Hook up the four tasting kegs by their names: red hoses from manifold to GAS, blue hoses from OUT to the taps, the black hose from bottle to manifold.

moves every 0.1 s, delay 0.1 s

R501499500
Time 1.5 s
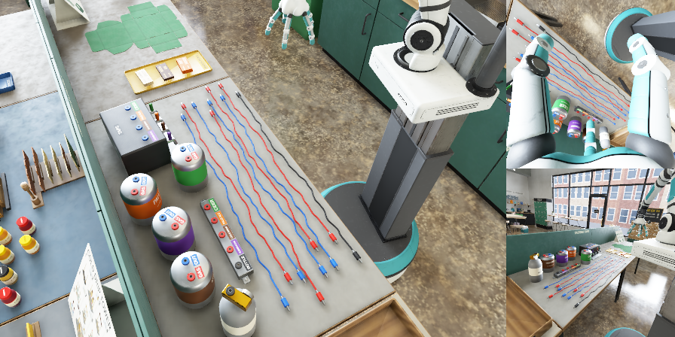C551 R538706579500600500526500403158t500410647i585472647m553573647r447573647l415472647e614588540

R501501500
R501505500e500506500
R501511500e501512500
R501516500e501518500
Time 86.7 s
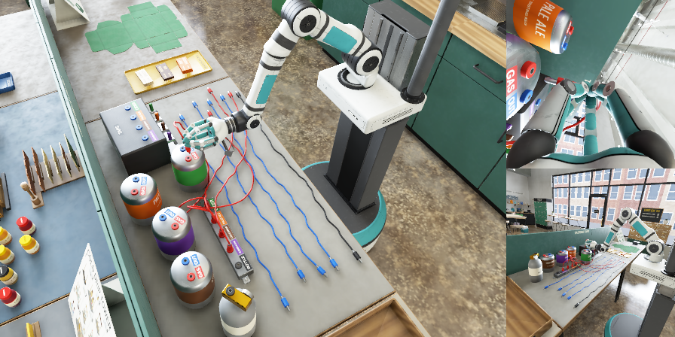C551 R443757487412500453477412542009t500489647i504499642m509508646r492512647l485496647e539664535

Rt500505497i501500501m495496497r505493496l508502496
R500499502m495497497r505494496l507502496
Rt500504497i502499501r505494496l507502496
Rt500504498m495497498l507502497
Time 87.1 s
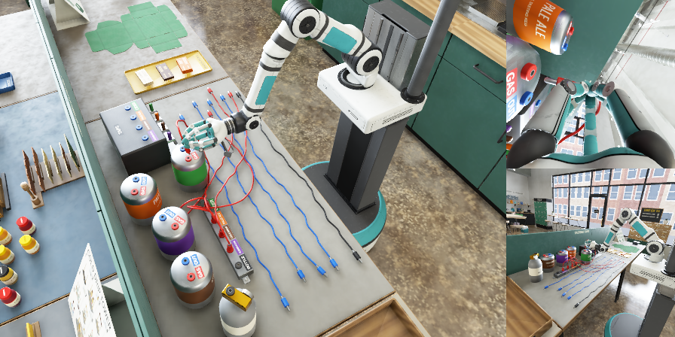C551 R443757487412500453477412541010t500489647i503499643m509508646r491511647l485495647e539665535

Rr505495497
R500500503t500506497i501500501m494496497r506494496l509502496
hold
Rm495497497r505494496l508502496
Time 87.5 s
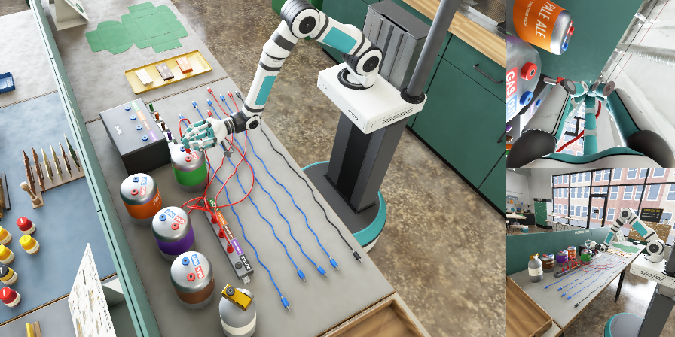C551 R443757487412500453477412541010t500488647i504498643m509508647r491511647l484495647e539665535

Rt500505497i502500501r505495496
Rl507502497
hold
R500499501t500505498
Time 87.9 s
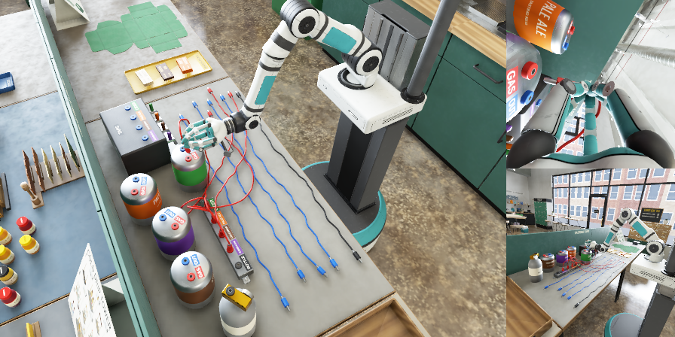C551 R442757488412500453477412541010t500488647i504498643m509508646r491511647l484495647e538665535

R497503499
R494508498
R496508499t500505497
R499506500
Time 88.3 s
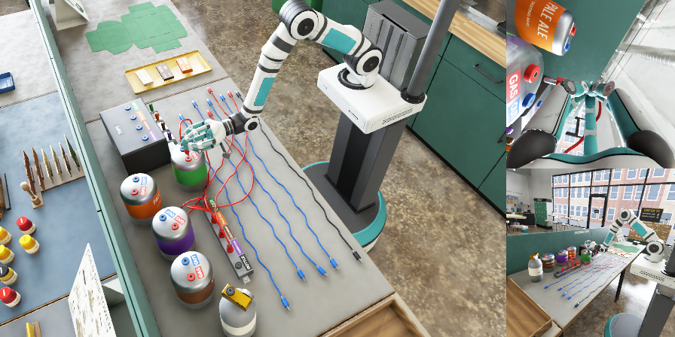C551 R441759487412500453477412541010t500488647i504498643m509508646r491511647l484495647e537667534

R501504501
R501504501
R500504502
R501504502
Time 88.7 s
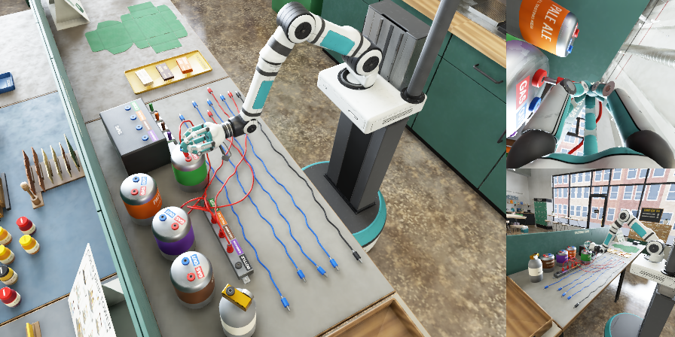C551 R441762487412500453477412541010t500488647i504498643m509508646r491511647l484495647e536669534

R504503502
R506503503
R507504504t500506497i501500501r505494496l508502496
R506505504i500500501m494495496r506493495l509502495
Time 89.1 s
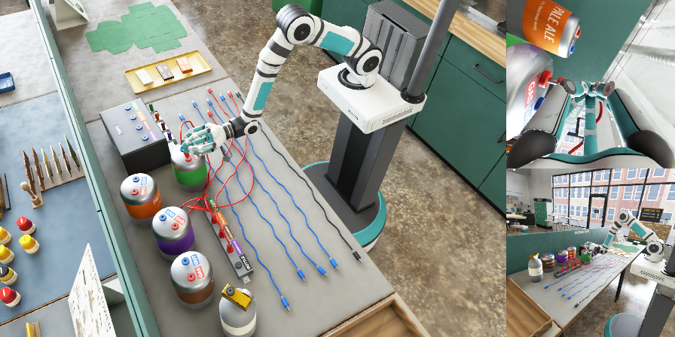C551 R442763487412500453478412542010t500488647i504499643m509509647r491511647l484496647e535670533

R504504503t500507497i499500500m493494496r506492495l510502495
Rt500507496i498500499m492493494r507490494l511502494
R502503502m492492494l512502494
Rm493493495r506490494l511501495
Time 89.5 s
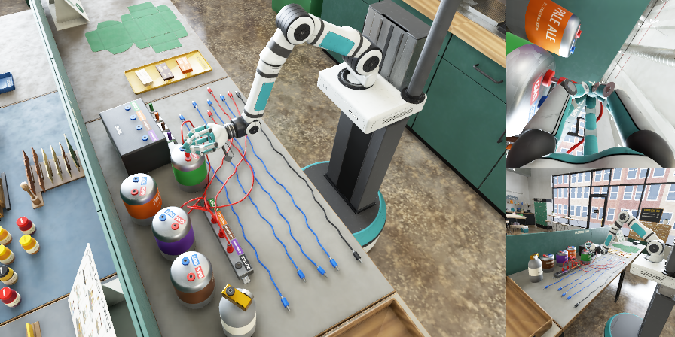C551 R443764488412499453478412542010t500490647i504500643m509510647r491512648l484497647e535670533

Rt500506497i500499500r506491495l510501496
Rl509501496
Rt500505497m494494496
Rr505492495
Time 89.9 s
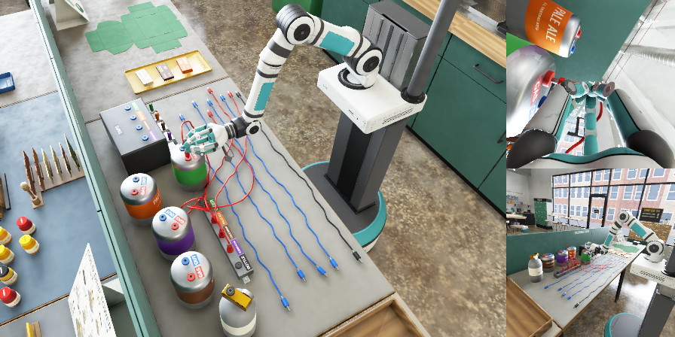C551 R443764488412499453478412542010t500490647i504500643m509510647r492512648l485497647e535670533

Rt500504497i501499501m494495496r504493496l508501496
Rt500504498i502499502m495496497l507500497
Ri501499501
Rt500506497i500499500m493494496r505492495l509501496
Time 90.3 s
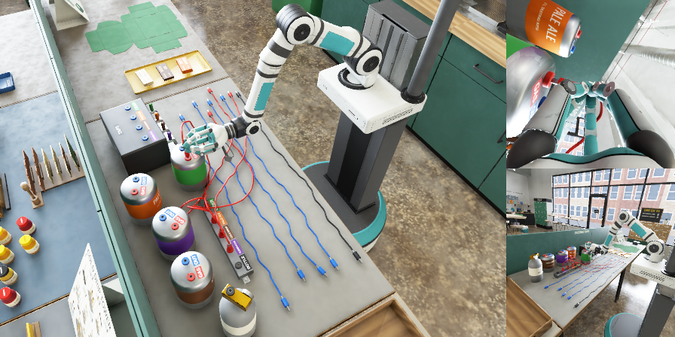C551 R443764488412499453478412542010t500489647i504500643m509510647r492512648l485497647e535670533

hold
Rt500505497i501499501m494495496r505493496l508501496
Rt500504498m495495497
Ri502498502m495496497r504494497l507500497
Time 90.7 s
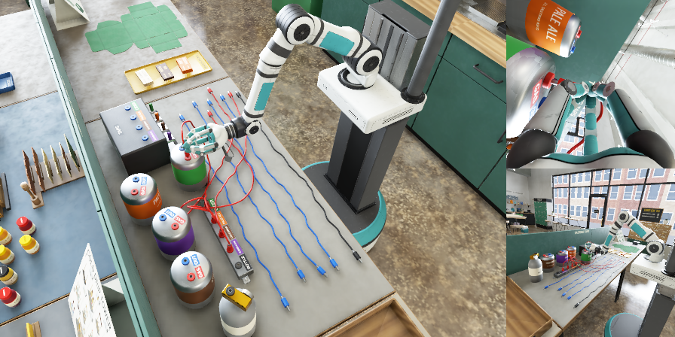C551 R443764488412499453478412542010t500489647i504500643m509510647r492512648l484497647e535670533

hold
Rt500503498i503498502r503494497l506500497
Rm496497497r503495497
Rt500503499i504498503m496498498l505499498
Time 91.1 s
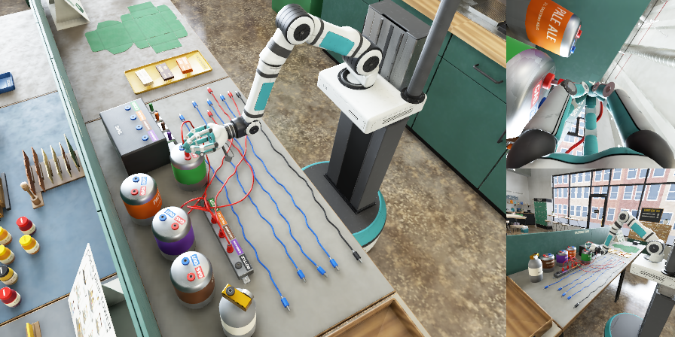C551 R443764488412500453478412542010t500489647i504500643m509510647r492512648l484497648e535670533

Ri503498502m496497498l506499498
Rt500504498i502498501m495496497r504494496l508500497
Ri502498502m495496498r503494497l507499497
Ri503498502
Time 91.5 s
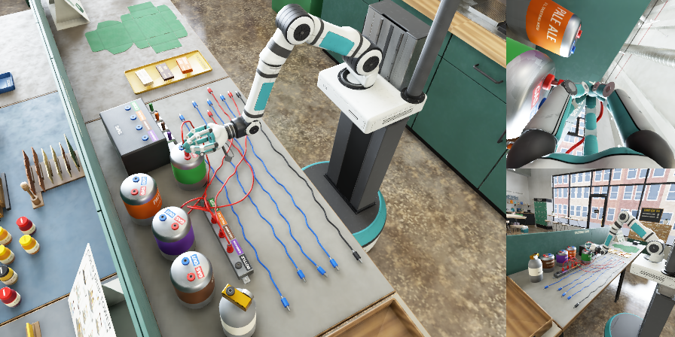C551 R443764488412500453478412542011t500489647i504500643m510510647r492513648l484498648e535670533

Rt500503498m495497498r503495497
Rm496497498r503496498l506499498
Rt500503499i504498503m496498498l505499498
Rr502496498
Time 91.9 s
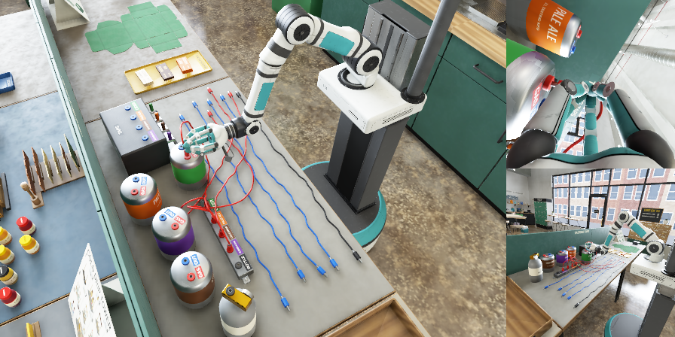C551 R443764488412500453478412542010t500489647i504500643m510510648r492512648l484498648e535670533

Rt500503499
hold
hold
Rl505498498
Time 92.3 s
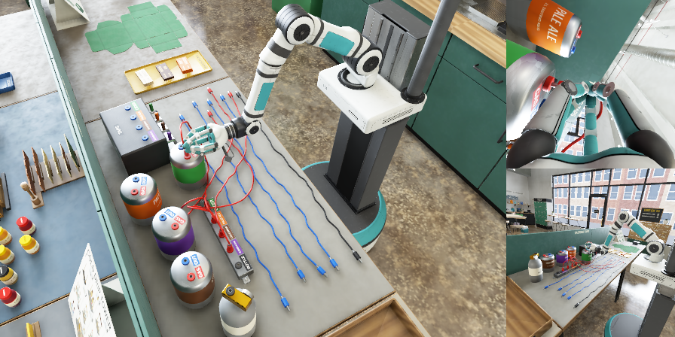C551 R443764488412500453478412541011t500489648i504500643m510510648r492512648l483498648e535670533

hold
hold
hold
R501502501501500499500
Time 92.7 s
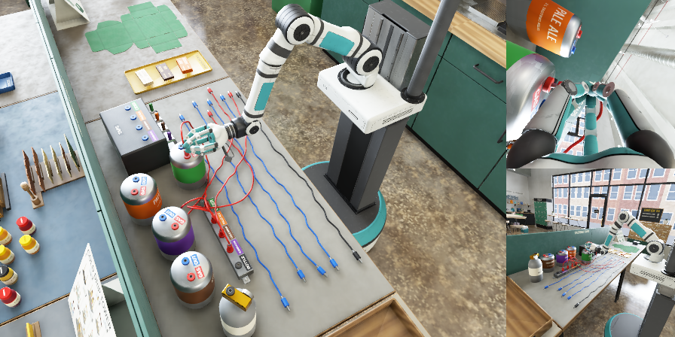C551 R443764488412500453478412541011t500489648i504500644m510510648r492512648l483498648e535670533

R501506501505500493500
R501511500508499487500
R501515500510499484500
R501518501511500483500
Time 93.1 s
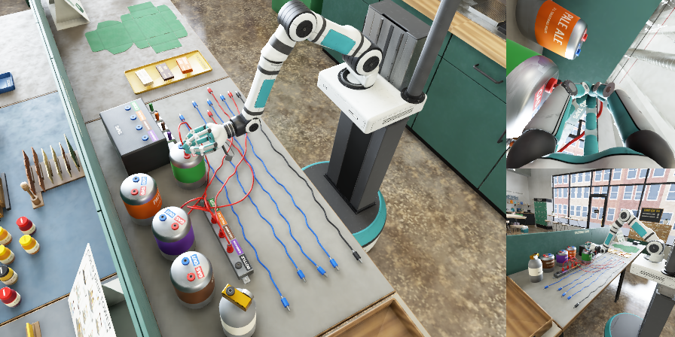C551 R443765487413510452471412536011t500490647i505501644m510512648r492513648l484500647e537667534

R501518500511500483500
R501518500510499484500
R502520502509500486500
R502520504507500488500
